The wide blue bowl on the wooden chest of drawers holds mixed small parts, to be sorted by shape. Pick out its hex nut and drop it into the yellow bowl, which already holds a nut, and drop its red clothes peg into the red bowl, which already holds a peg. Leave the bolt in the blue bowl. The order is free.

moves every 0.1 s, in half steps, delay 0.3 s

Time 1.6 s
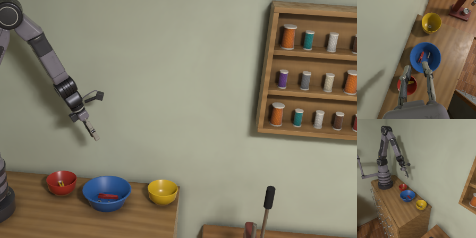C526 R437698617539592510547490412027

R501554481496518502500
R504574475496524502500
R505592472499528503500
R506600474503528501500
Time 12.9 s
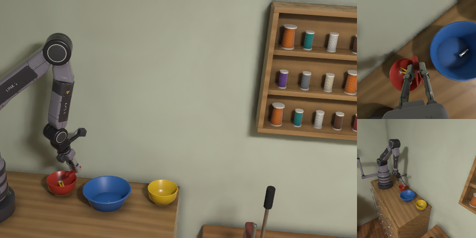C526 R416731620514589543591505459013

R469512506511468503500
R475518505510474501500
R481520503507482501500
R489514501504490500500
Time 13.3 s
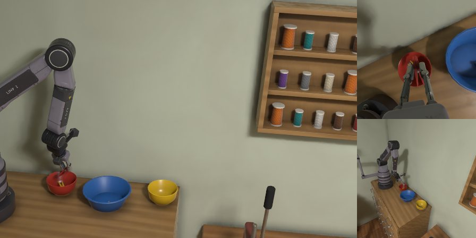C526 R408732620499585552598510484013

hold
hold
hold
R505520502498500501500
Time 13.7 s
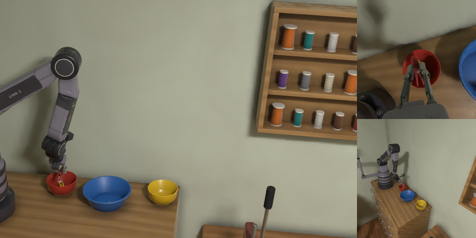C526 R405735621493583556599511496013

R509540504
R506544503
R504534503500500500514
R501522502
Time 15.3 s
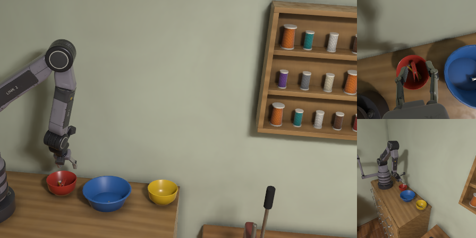C526 R413726622506583556600495496052

R514478501500500488500
R504492500
hold
hold
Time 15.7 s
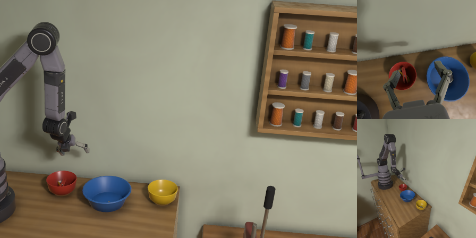C526 R419716622518580557598481496087

hold
hold
hold
hold
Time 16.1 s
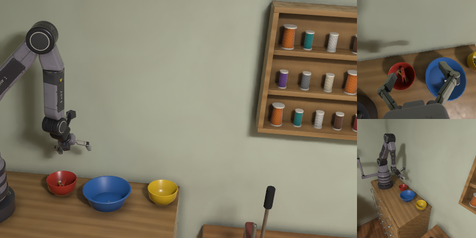C526 R419716622518580557598480496092

hold
hold
hold
hold
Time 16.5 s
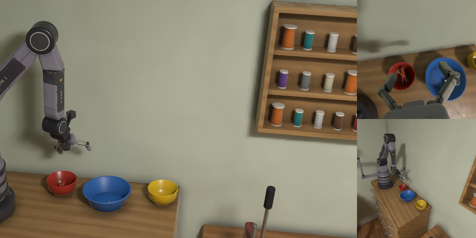C526 R419716622518580557598480496092

hold
hold
hold
hold
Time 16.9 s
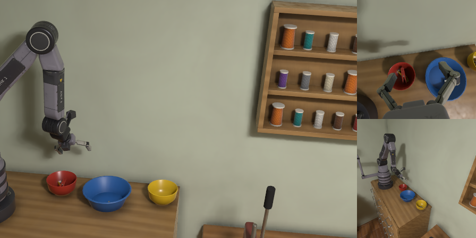C526 R419716622518580557598480496092

done
